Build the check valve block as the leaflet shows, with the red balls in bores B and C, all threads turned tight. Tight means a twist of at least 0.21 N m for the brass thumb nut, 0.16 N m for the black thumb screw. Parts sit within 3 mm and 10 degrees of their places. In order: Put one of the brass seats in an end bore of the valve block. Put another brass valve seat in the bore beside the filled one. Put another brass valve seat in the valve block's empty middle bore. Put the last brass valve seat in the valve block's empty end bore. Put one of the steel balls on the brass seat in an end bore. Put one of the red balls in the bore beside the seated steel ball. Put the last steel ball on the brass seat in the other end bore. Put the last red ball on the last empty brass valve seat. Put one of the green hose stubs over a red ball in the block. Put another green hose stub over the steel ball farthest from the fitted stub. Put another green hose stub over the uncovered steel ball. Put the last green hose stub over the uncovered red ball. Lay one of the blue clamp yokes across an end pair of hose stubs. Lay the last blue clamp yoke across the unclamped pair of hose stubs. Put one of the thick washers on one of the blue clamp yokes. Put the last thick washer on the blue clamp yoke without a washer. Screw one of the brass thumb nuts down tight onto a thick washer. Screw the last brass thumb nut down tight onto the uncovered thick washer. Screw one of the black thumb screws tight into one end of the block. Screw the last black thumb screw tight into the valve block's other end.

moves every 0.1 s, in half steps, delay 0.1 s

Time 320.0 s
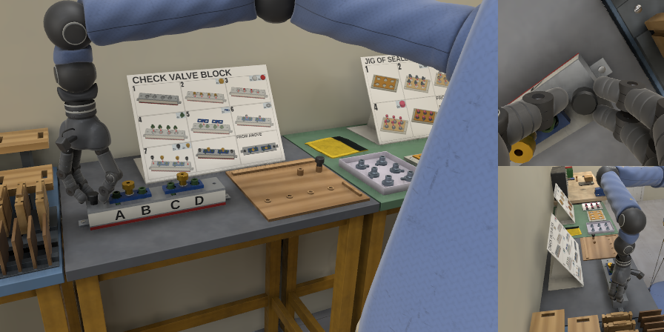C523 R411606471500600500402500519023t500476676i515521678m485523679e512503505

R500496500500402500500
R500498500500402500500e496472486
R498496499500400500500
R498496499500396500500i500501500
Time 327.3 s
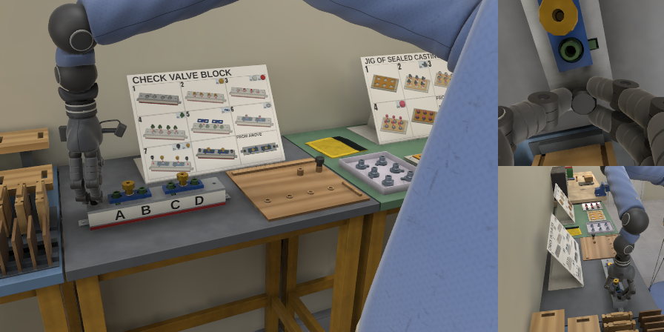C523 R411607472499600500509500400013t500481676i515515677m485518677e512489500

R500498493500510500500
R500498493500510500500
R500498493500510500500
R500498493500510500500
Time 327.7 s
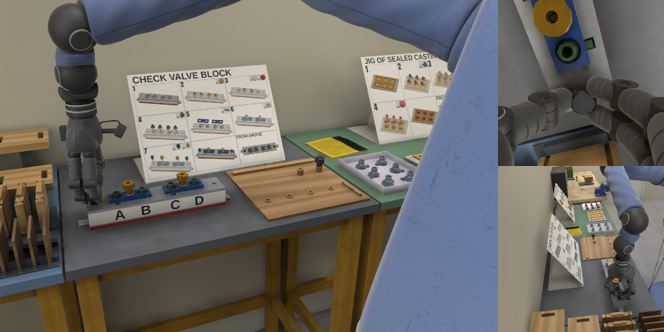C523 R411607472499600500504500400013t500481676i515514677m485518677e512490501

R500498493500510500500
R500498493500510500500t500521490i500492497m500485494
R500498493500508500500
R500498493500510500500
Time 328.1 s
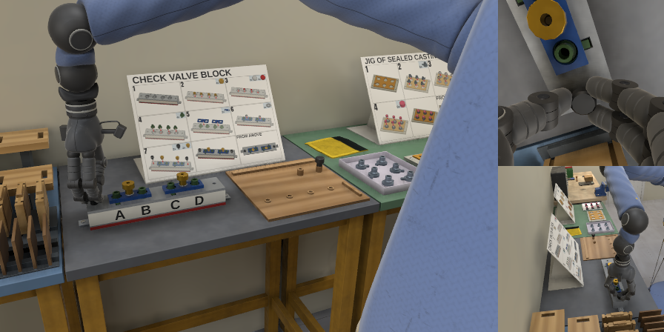C523 R411607472500600500498500400013t500481676i515514677m485518678e512490501

R500498493500510500500e493500492
R500498493500510500500e493494489
R498498492502508501500e493496489
R497498494500508500500e493500492
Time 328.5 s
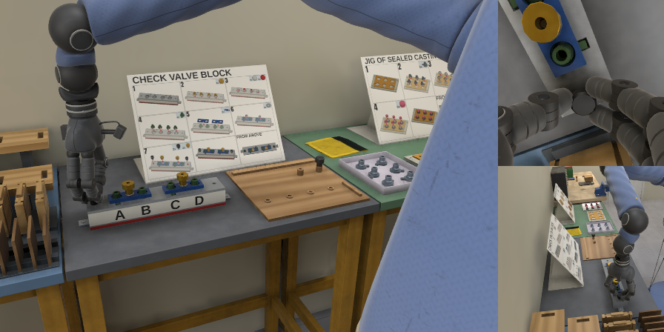C523 R411607472500600500492500400012t500481676i515513677m485519678e512489500

R499498495500510500500e493498492
R499498495500512500500i500494498m500483494e493498492
R497498494500516500500
R497496494500522500500
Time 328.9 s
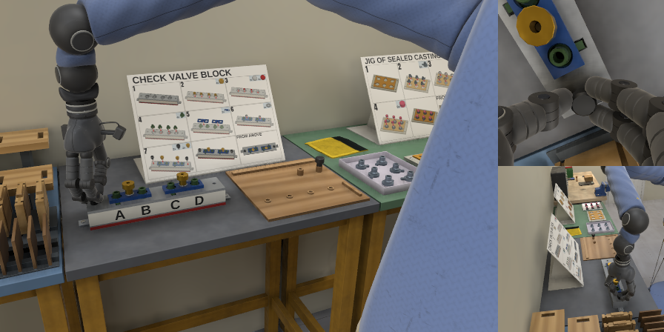C523 R411607472500600500486500401012t500481676i515513676m485519678e512488500

R497496494500526500500
R497498494502524501500
R497498494502518501500
R496498495500514500500i500497498m500482493
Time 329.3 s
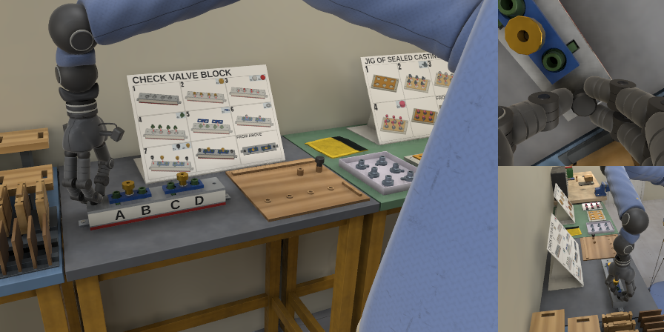C523 R411607472500600500472500404012t500481676i515512676m485520678e512489500

R496498495500510500500
R496498495500510500500
R496496495500510500500
R496496495500512500500e494504494
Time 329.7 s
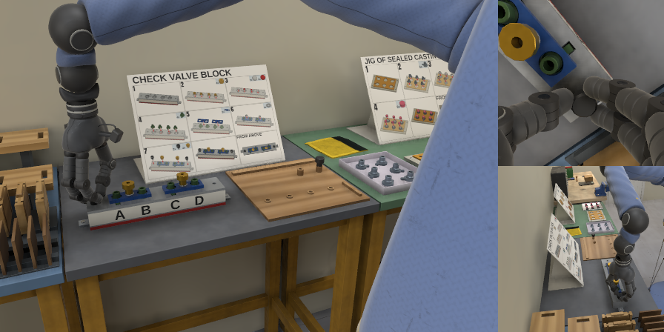C523 R412607472500600500465500406011t500482676i515511676m485520678e512490501

R494496494502516501500i500498499m500480492e495490488
R494496494502520501500e495486485
R496496495500518500500e496494491
R496496495500514500500
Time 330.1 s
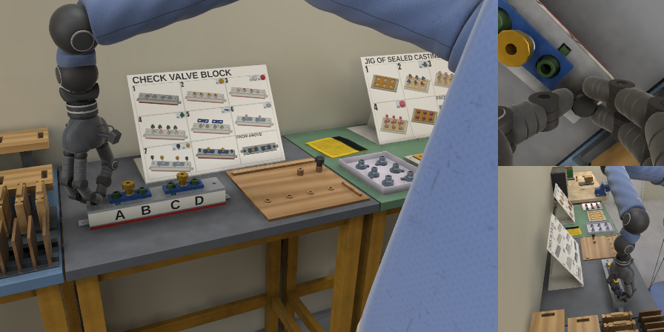C523 R412607471500600501454500411011t500482676i515510676m485521678e512488500

R495496497500510500500
R496496495500510500500i500501500
R496496495500510500500
R493496496502510501500
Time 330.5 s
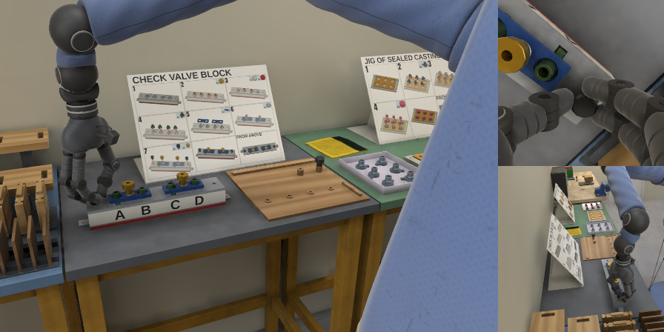C523 R412607471500600500449500414011t500482675i515510675m485521678e512488500

hold
hold
R499498497500500500500m500478491
hold
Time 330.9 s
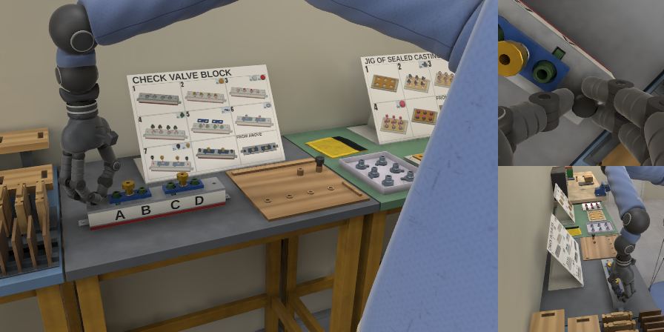C523 R412607471500600501446501416011t500482675i515510675m485521678e512489500

hold
hold
hold
R501498498500500500500
hold
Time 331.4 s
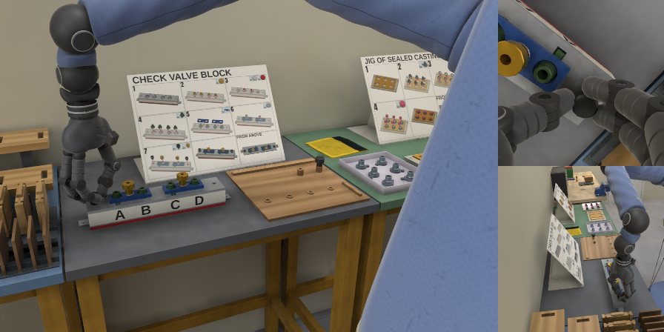C523 R412607471500600501447500415010t500483675i515510675m485522678e512488500

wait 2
Rt500511496m500485495
Rt500502499m500497499
Rt500499500i500501500m500501500
Rt500498500i500503500m500502500
R499498497t500497500i500504500m500503500
hold
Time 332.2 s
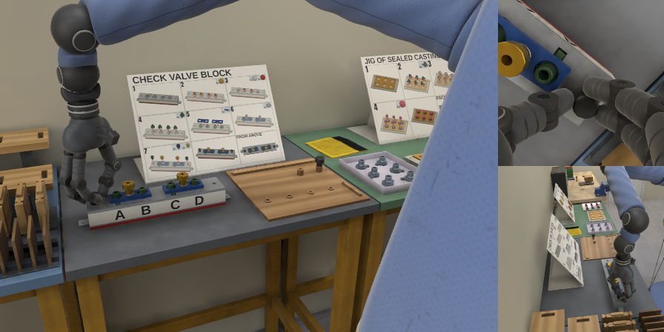C523 R412607472500600500447500415014t500481675i515511675m485525679e513488501

Ri500504501
Rm500499500
Rm500497500
Ri500502500
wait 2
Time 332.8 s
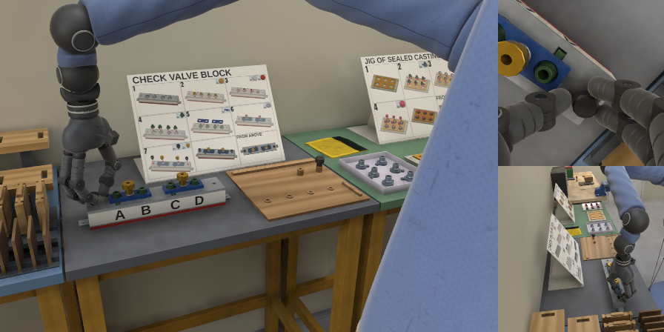C523 R412607472500600500447500415019t500479675i515516676m485525679e512488501

R498480496500502500500
R499462497t500497500i500503500m500500499
R517450507500492500500t500496500i500506501
R542452519500482500500t500496501i500506502m500501500
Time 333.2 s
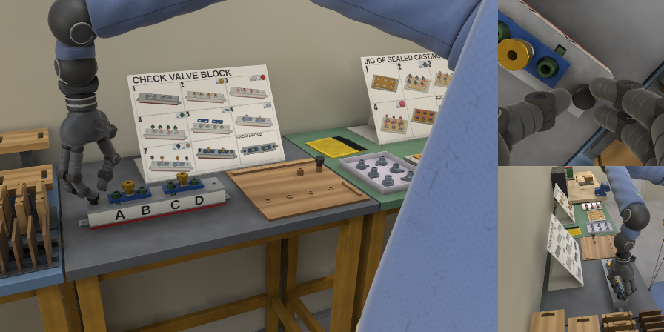C523 R412602472500600500446500416020t500478675i515518676m485524678e513487500

R569458533500476500500t500497501i500505502
R586470542500476500500t500498501i500503501e571466557
R593482546498476499500e578470561
R594492545498476499500e576480560
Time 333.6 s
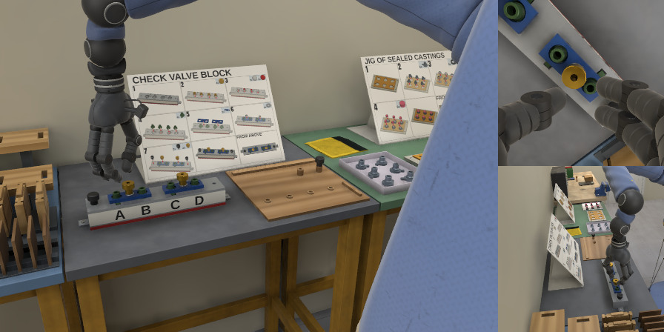C523 R429594481499600500463500407028t500474676i515524678m485525678e530476513

R596498546499476497500t500499500i500501500e577486558
R596498546499476497500e579488555
R594496545499476497500e582486550
R596498546501476498500e585490549
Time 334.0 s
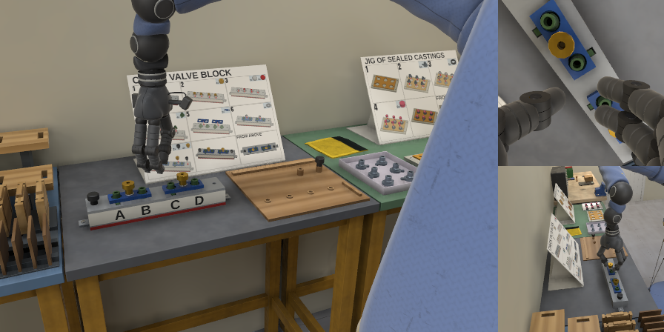C523 R447594489499600500478500402029t500474676i515525678m485525678e543473522

R596500546501476498500e586494547
R596498546499478497500e586492543
R594498545499478497500e587494538
R594498545501476498500e590494536
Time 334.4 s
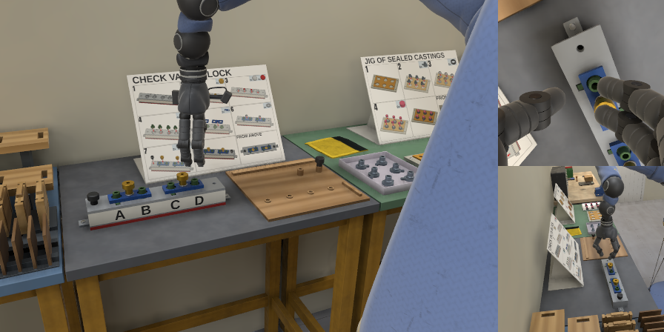C523 R470595501499600500498500400029t500473676i515525678m485525678e567470534

R594498545501476498500e592496532
R596496546501476498500e594498529
R593498547499476497500e595500527
R596498546499476497500e599502524
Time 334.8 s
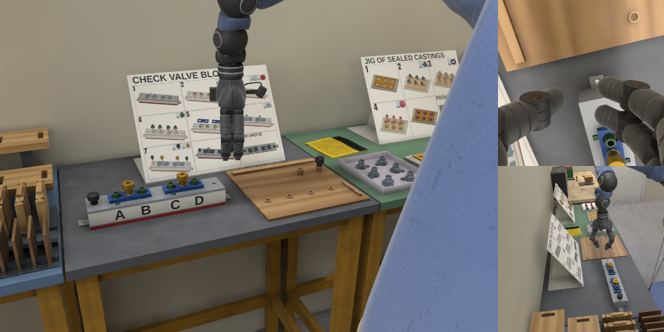C523 R488595510499600500514500401029t500473676i515525678m485525678e583469539

R596498546501478498500e598504522
R596498546501478498500e600508518
R596496546501476498500e602510515
R594498545501476498500e600514511
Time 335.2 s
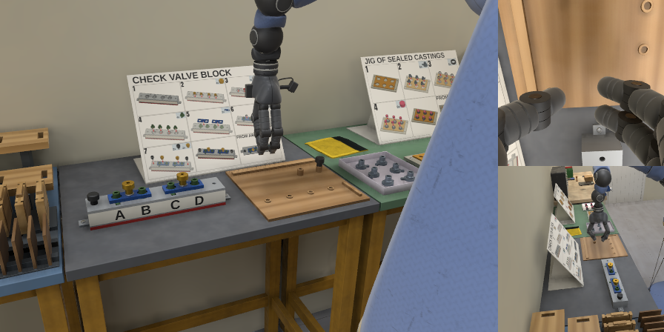C523 R511595521499600500533500405029t500473676i515525678m485525678e611470544

R594498545501476498500e602516508
R594500545501476498500e603520506
R594504545501476498500e602524503
R592510544501478498500e598528501
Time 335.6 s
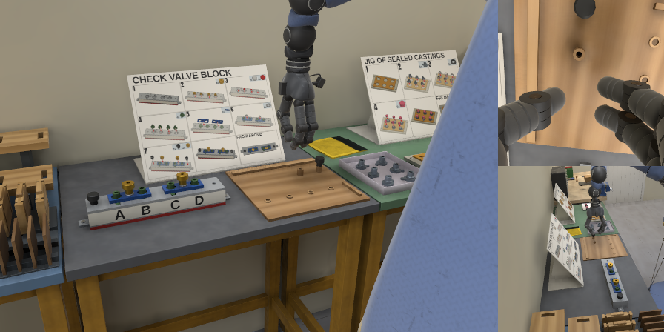C523 R529595530499600500547500412029t500473676i515525678m485525678e628472545

R580520537501478498500e581534500
R562526529501476498500e557532501
R538528517501476498500
R518524508501478498500
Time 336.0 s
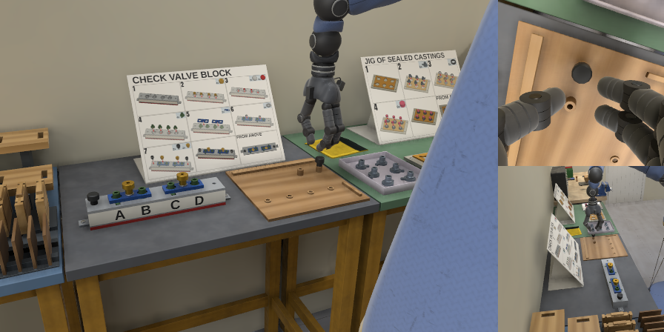C523 R545601538499600499563500423029t500473676i515525678m485525678e647479545

R507516500501486498500
hold
hold
hold
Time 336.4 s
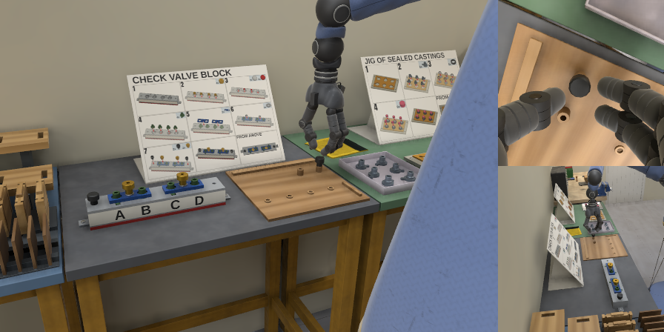C523 R546604539500600499568500427029t500473676i515525678m485525678e647481545

hold
hold
R497496498
hold
hold
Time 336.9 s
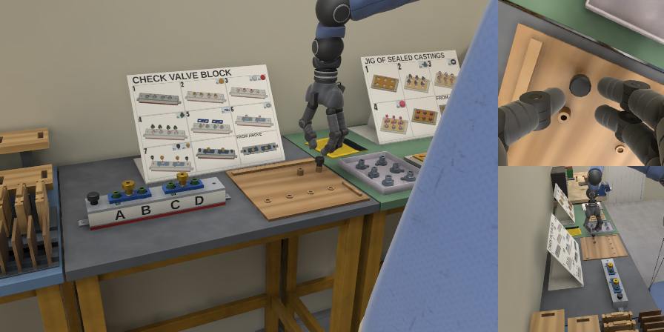C523 R545603539500600499568500427029t500473676i515525678m485525678e647480545

hold
R499520497
R497540501500498500500e494536515
R499542502e496544516
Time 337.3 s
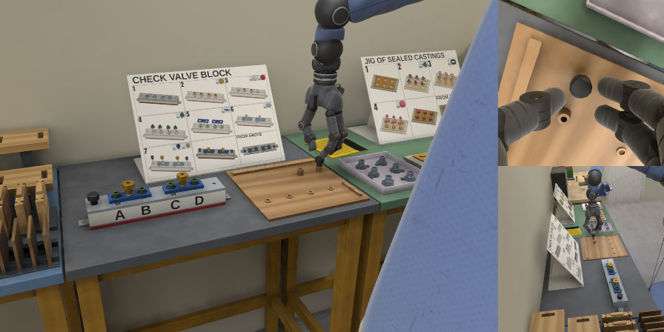C523 R545608539500600499568500427029t500473676i515525678m485525678e645483547

R500530500502498501500t500504500i500496500m500495500e500540512
R501514498t500505500m500494500e503526506
Ri500496500e502512504
R500496496501500498500t500505500i500495500m500494500
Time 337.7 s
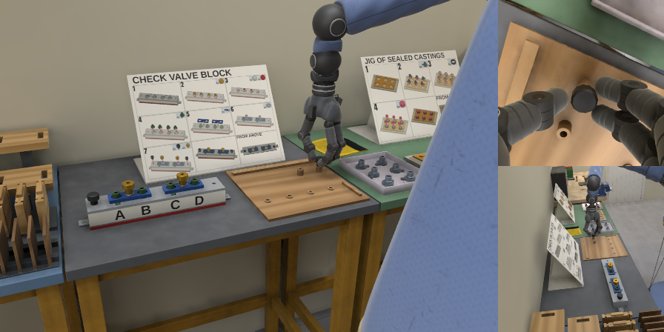C523 R545612540500600500569500428022t500477676i515522678m485521678e645488548

Rt500505500
Rt500500501i500495500
Rt500502499i500499499m500498499
R501498498t500505498i500497499m500496498
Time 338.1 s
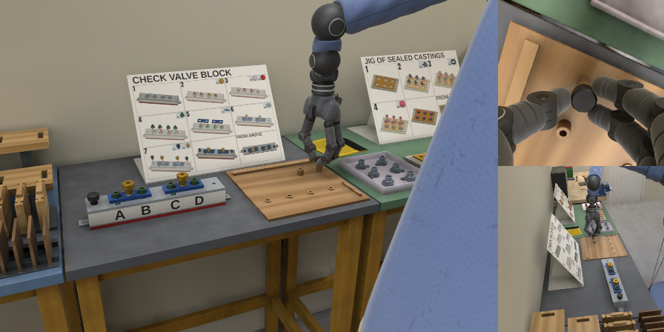C523 R545612539501600500569500428017t500479677i515519678m485518679e644487548

Rt500507497i500497498
R499496497i500495498m500495498
R499486497i500496499m500496499
R500474496500496500500
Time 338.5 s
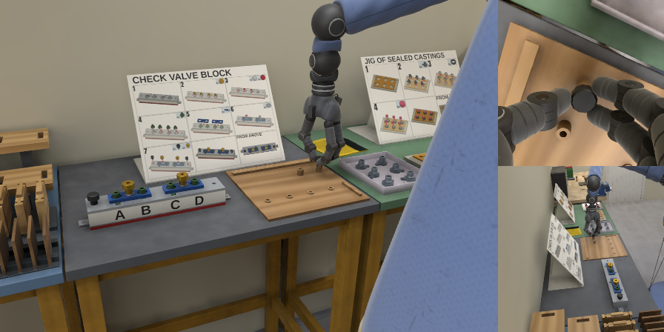C523 R545612539501600500569500428015t500480676i515519678m485517678e644487548

R495460493500474500500
R485452489500448500500t500505499
R465452477500436500500e472466493
R445458464500434500500t500506498i500495498m500495498e446460494
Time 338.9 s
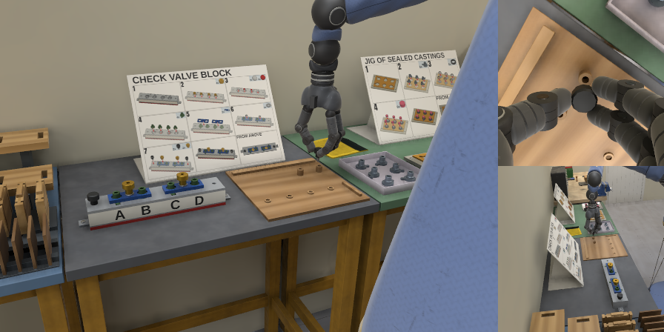C523 R543604538500600500585500447016t500480676i515520678m485517678e645484547

R433470457501436498500e428464498
R429480455500436500500e425472498
R431490456500436500500e425478498
R431492456500436500500e424480496
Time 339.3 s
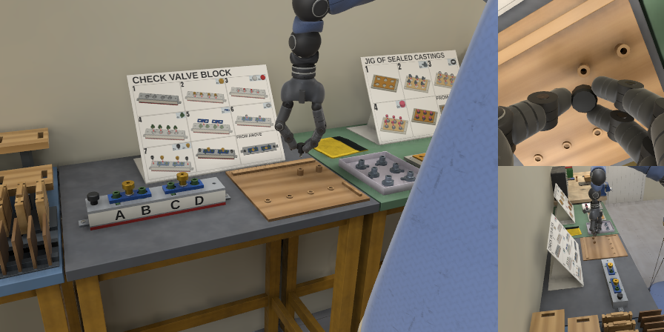C523 R529599530500600501600500492015t500480676i515519678m485517678e630476546

R429494455498436499500e420486495
R429496455498436499500e423484493
R429498455499436502500e424484489
R428498452499434502500
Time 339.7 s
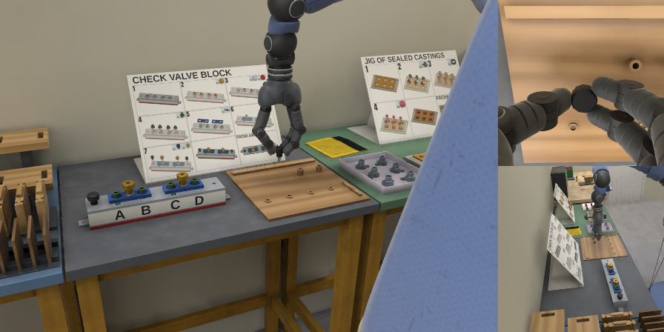C523 R514598521501600500592499539015t500480676i515519678m485517678e612471544

R427496454499436502500
R429496455500436500500
R429498455500436500500e421490480
R429498455499436502500e424486475
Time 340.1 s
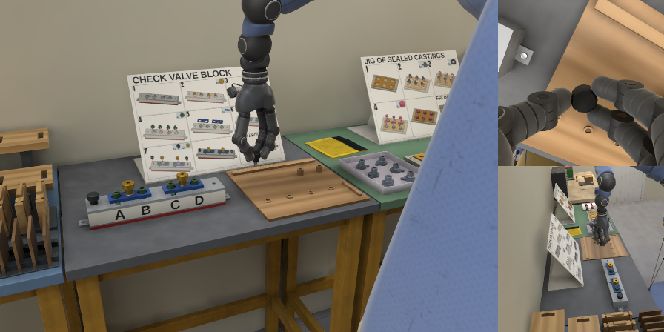C523 R497599510501600501559499581015t500480676i515519678m485517678e590466539

R429498455499434502500
R431500456499436502500
R436502459500436500500
R445504464500436500500
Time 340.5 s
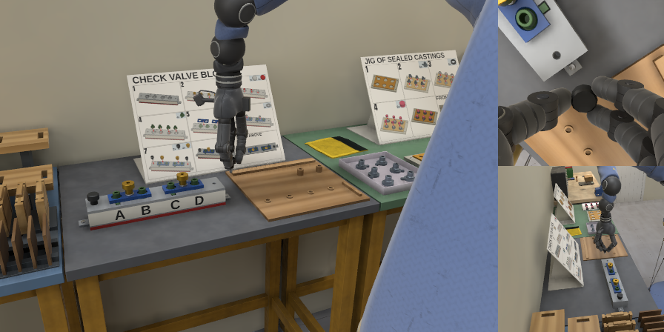C523 R484599503501600500521500598015t500480676i515519678m485517678e577464534

R460508470500434500500e454492476
R474510481499440502500e469494482
R488506489499462502500
R496504495
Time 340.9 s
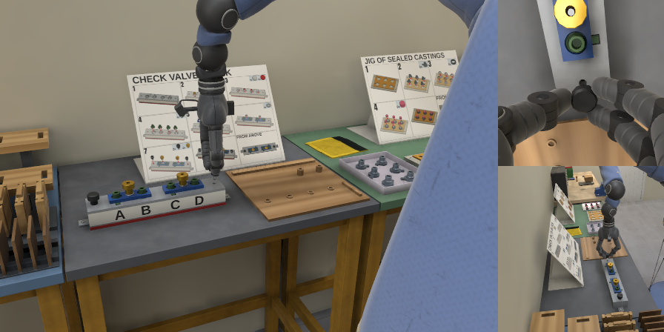C523 R476601498501600500476500597015t500480676i515519678m485517678e566461529

hold
hold
hold
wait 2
R502498497
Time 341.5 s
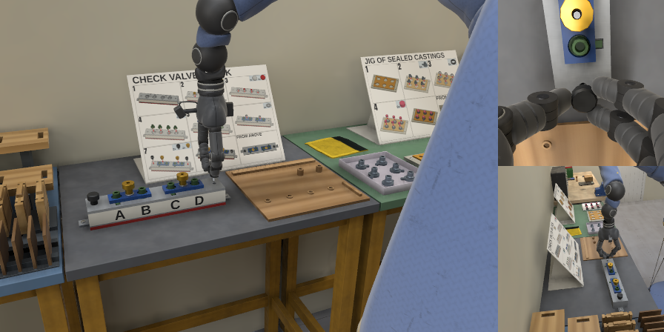C523 R475602498500600500474500597015t500480676i515519678m485517678e566462528

hold
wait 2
R502498497
R504500498501500503500
R503502499
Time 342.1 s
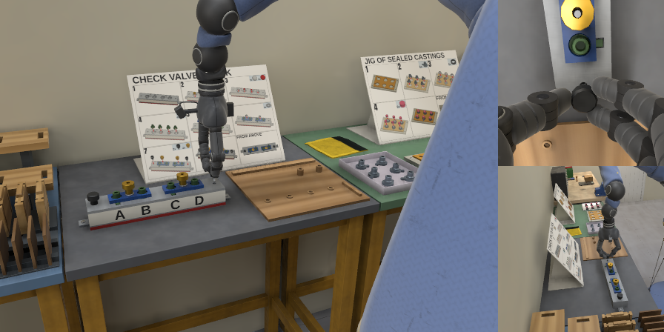C523 R476602498500600500474500597015t500480676i515519678m485517678e566462529

R501502498501500503500
R499504497
R499508497
R499510497
